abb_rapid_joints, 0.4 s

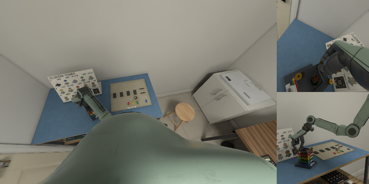R joints -34 22 85 20 -75 -32, 545 414 158, 0 1 -100, 40 92 1, 4, tips 21 40 148, 22 72 149, 8 54 76, -14 52 67. Torso joints 826. Base. Camera 98 -13 941, 52 -11 -85, -20 -98 0
MoveAbsJ [-34.0,21.5,85.0,19.7,-74.5,-32.2], vmax, fine, tool0;
g_MoveTo 3.6;
Set_thumb [20.6,40.4,147.5];
Set_index [21.9,72.0,149.5];
Set_middle [8.1,54.3,75.5];
Set_ring [-13.5,51.9,67.4];
Set_torso [825.7];
Set_base [0.0,0.0,0.0];

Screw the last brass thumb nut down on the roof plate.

MoveAbsJ [-39.9,17.9,90.4,-0.1,-70.9,0.3], vmax, fine, tool0;
g_MoveTo 0.0;
Set_thumb [22.1,50.6,144.4];
Set_index [23.3,62.1,145.9];
Set_middle [8.0,53.8,75.8];
Set_ring [-13.5,51.9,67.3];
